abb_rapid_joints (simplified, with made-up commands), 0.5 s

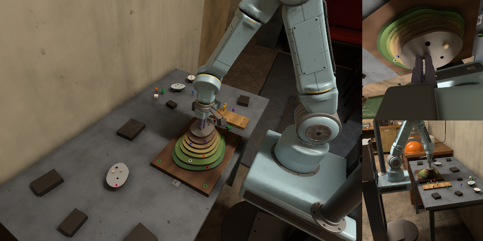R joints -12 23 5 135 -12 26 26, 397 99 913, 0 0 -100, -19 -98 0, 5. Torso joints 519. Base. Camera 165 674 1445, 37 -67 -64, -85 -52 5
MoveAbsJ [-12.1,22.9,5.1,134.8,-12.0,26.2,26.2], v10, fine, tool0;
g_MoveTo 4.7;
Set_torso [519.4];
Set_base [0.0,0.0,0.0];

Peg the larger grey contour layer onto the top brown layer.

MoveAbsJ [-12.3,24.2,4.9,135.1,-11.7,24.1,26.8], v20, fine, tool0;
g_MoveTo 0.0;
